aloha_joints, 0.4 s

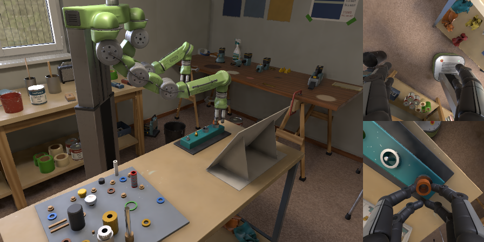R joints -27 46 3 54 134 129 66, 597 65 88, 0 0 -100, -9 100 0, 24, tips 19 -20 146, 18 21 147, -18 9 143, -18 -8 143. L joints 38 -41 93 65 106 164 158, 346 402 167, 0 0 -100, 0 -100 0, 126, tips 18 74 147, 18 -74 147, -18 -74 147, -18 74 147. Torso joints 743. Base. Camera 597 -1323 751, -14 89 -44, 99 17 2
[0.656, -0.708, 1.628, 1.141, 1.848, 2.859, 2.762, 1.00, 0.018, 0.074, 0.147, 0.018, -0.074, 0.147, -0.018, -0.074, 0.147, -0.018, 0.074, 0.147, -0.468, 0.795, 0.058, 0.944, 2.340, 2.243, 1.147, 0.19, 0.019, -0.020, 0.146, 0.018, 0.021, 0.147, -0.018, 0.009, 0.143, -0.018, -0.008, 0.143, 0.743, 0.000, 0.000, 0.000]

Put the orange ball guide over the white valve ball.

[0.657, -0.708, 1.627, 1.140, 1.849, 2.859, 2.762, 1.00, 0.018, 0.074, 0.147, 0.018, -0.074, 0.147, -0.018, -0.074, 0.147, -0.018, 0.074, 0.147, -0.468, 0.796, 0.053, 0.940, 2.345, 2.234, 1.153, 0.07, 0.019, -0.010, 0.143, 0.018, 0.005, 0.142, -0.018, 0.008, 0.142, -0.018, -0.005, 0.141, 0.743, 0.000, 0.000, 0.000]
